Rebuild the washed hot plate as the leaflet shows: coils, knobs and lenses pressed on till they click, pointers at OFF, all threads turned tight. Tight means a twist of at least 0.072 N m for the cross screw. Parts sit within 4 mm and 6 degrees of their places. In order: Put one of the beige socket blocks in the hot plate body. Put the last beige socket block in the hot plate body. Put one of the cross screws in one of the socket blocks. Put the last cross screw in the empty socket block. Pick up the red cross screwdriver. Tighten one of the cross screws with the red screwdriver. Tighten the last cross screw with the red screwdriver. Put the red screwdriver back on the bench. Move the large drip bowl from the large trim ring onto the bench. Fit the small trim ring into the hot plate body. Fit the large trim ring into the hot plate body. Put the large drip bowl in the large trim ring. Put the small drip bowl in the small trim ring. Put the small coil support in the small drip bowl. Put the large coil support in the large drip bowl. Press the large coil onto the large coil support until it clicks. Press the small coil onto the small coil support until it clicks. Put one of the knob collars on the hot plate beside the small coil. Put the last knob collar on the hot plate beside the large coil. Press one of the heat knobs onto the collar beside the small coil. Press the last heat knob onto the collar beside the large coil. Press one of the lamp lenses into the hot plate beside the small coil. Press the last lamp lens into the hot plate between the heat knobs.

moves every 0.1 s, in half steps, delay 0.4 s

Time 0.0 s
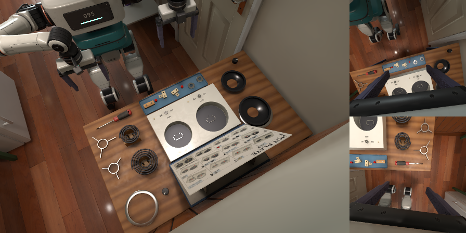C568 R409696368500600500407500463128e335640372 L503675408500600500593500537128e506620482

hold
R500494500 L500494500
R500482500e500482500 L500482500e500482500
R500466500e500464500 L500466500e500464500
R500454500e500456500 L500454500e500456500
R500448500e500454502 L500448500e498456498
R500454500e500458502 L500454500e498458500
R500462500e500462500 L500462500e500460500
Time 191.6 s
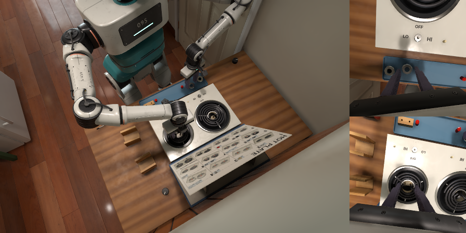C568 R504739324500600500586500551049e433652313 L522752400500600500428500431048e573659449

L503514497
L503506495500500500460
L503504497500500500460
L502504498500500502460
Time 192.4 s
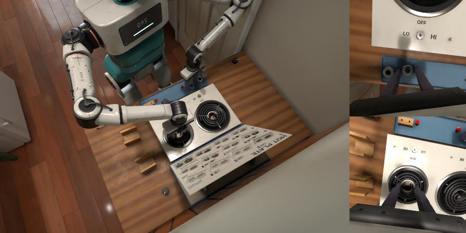C568 R504739324500600500586500551049e433652313 L522757401501600500428500431040e573662449

R500516500 L502488498
R498492498500498500500e494484499 L501472494500498500500
R481474488499490496500 L493450485500488500500
R459462472496482493496 L480434474500474500500e494464471
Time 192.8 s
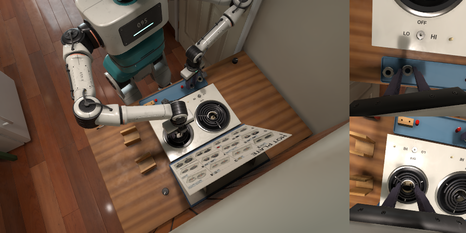C568 R504739324500600500586500551049e433652313 L522757401500600499428500431038e573662449

R436472452496476491500e461486490 L466436454500464500500e484466446
R425488438496474493495e401496487 L454446436500460500500
R425500426496474491500 L447458427500460500500
R435506416496474491500 L444466422500460500500
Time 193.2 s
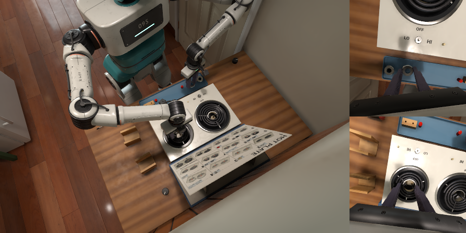C568 R501735322502600499583499555049e430649313 L522749399500600500433500426038e573659449

R452512408494474493500 L444474420500458500500
R467518403492474493500 L444480420500458502500
R482522399492476493500 L442484420498458502500
R498524396492476491497 L441490419498458500500e438496432
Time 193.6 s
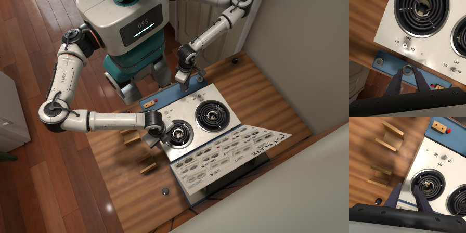C568 R486733307509600497571496571044e409648310 L511737384500600500458500409038e568652434

R513530397492476491500 L446496420498456498500
R524534401492476493500 L449504427498456500500
R535536406490478494500 L464512446498464500500
R538538418490478494500 L481516467498474500500
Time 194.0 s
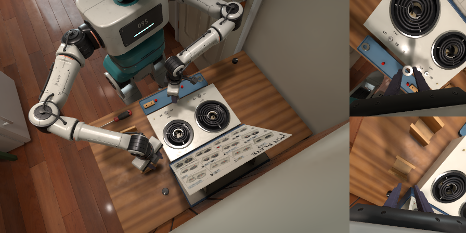C568 R480737283516599495554496584044e400653310 L497732364500600501493501400038e553652413

R529538445493482495500 L491512486498484500500
R520534469493488495500 L497506497
R512520487495494497500 L500502500
R505506497
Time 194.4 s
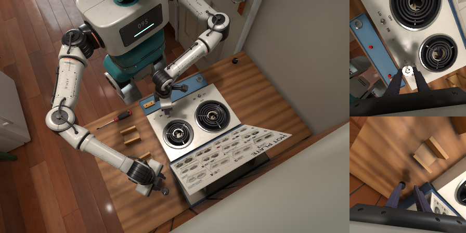C568 R485744264521597493540498592041e408658309 L489734353500600501519501402038e543654404

hold
hold
hold
hold
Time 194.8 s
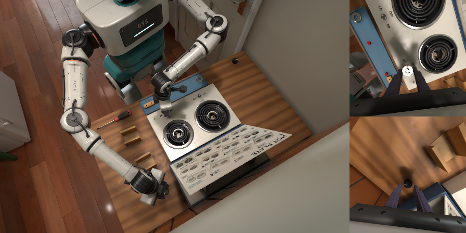C568 R489750258524597492533499594041e417664310 L488735351500600500523500403038e541655403

L500510502
L501520504502500498500
L500528502
L500530500
L498522500
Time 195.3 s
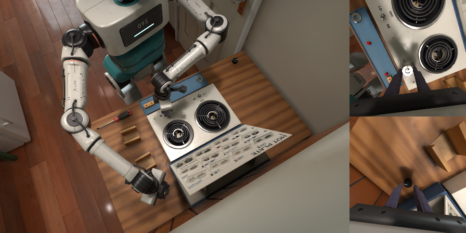C568 R489750258524597492533500594041e417664310 L488735351500600500523500403038e541655403

L500510500498500500510
L500502500498500500507
hold
hold
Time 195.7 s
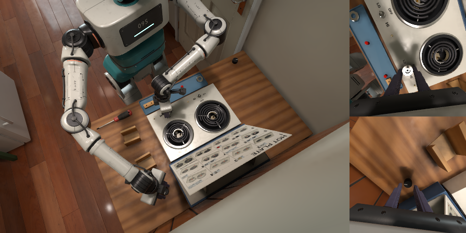C568 R489750258524597492533500594041e417664310 L488741352501600501523501403038e540658403

hold
hold
L500498500
L500490500
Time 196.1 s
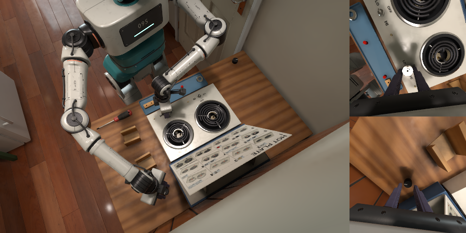C568 R489750258524597492533500594041e417664310 L488741352501600500523500403038e541658403

L503478503500498500500e504482501
L514468519500496500500e517472511
L531462538500492500500
R500502500 L550470559500490500500
R500502500 L562484577500490502500
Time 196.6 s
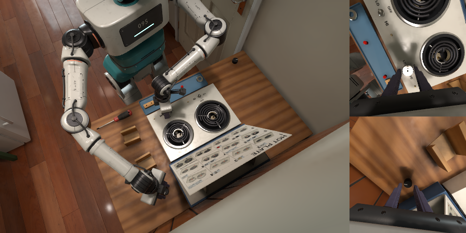C568 R489750258524597492533500594041e417664310 L488741352501600500523500403045e541658403

L567494584502492502500
L570502585502492500500e567490582
L568508586502490500500e559492585
L567512584502490500500e554498591
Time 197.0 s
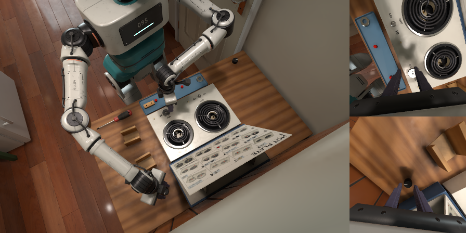C568 R489750258524597492533500594041e417664310 L495733360501600500528499404045e549652409

L569518583502492500500e547502596
L567524584502492500500
L565528582502490500500
L564534580502490500500
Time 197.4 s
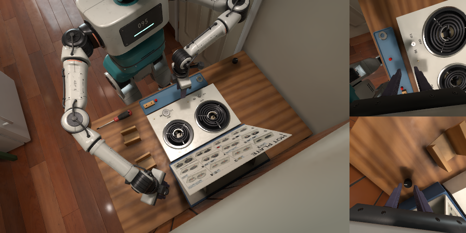C568 R489750258524597492533500594041e417664310 L509733379500600499535499406045e564650428

L559546573502492500500
L550554561500492500500
L534552542500494500500e501516551
L517542521502496500500
